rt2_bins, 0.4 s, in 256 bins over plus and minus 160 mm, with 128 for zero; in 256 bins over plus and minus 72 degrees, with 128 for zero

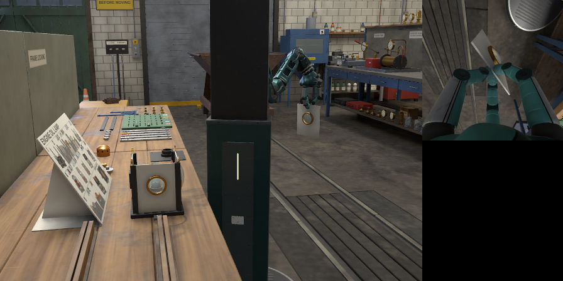R 372 -279 207, 0 0 -100, 13 99 0, 0, tips 0 -6 150, 9 5 151, -5 3 151. Base. Camera -1652 -156 517, 96 16 -23, 17 -99 -1

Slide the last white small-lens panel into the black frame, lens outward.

0 128 128 128 128 128 128 190 128 128 128 128 128 128 128 128 128 128 128 123
